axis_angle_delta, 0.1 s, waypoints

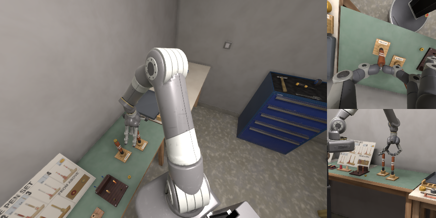R 550 43 1080, 0 0 -100, -76 64 0, 5, tips 0 -17 158, 30 118 163, 0 11 160, -30 112 168. Base. Camera 10 118 1834, 60 -33 -73, -48 -88 0

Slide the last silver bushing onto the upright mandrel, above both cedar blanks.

position: 0.0 0.0 -0.8; rotation: -0.31 0.23 -0.92 0.4; gripper: 0.2; thumb: 0.0 0.1 -0.1; index: 0.0 0.0 0.0; middle: 0.0 -0.2 -0.1; ring: 0.0 0.5 -0.4
base: 0.0 0.0 0.1
